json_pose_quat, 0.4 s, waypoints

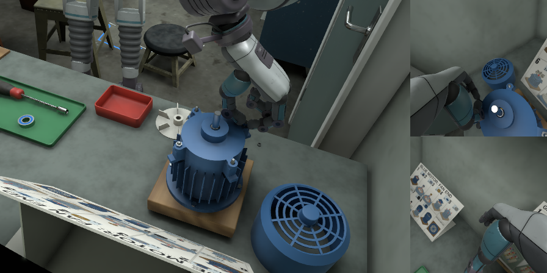R 683 -69 364, 0 0 -100, 100 0 0, 119, tips 21 -14 152, 30 130 154, 6 130 155. L 654 441 179, -1 -7 -100, -20 -98 7, 0, tips 25 -46 134, 28 -70 135, 9 -56 79. Base. Camera 1102 328 621, -68 6 -73, -3 99 12
{"right": {"position": [0.683, -0.069, 0.364], "rotation": [0.000, 0.707, 0.707, 0.000], "gripper": 0.119, "thumb": [0.021, -0.014, 0.152], "index": [0.030, 0.130, 0.154], "middle": [0.006, 0.130, 0.155]}, "left": {"position": [0.654, 0.441, 0.179], "rotation": [0.035, 0.994, -0.102, -0.002], "gripper": 0.000, "thumb": [0.025, -0.046, 0.134], "index": [0.028, -0.070, 0.135], "middle": [0.009, -0.056, 0.079]}, "base": [0.000, 0.000, 0.000]}

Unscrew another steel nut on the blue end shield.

{"right": {"position": [0.682, -0.070, 0.364]}, "left": {"position": [0.653, 0.439, 0.180], "rotation": [0.033, 0.998, -0.056, -0.005], "thumb": [0.025, -0.053, 0.130], "index": [0.029, -0.061, 0.131]}, "base": [0.000, 0.000, -0.001]}
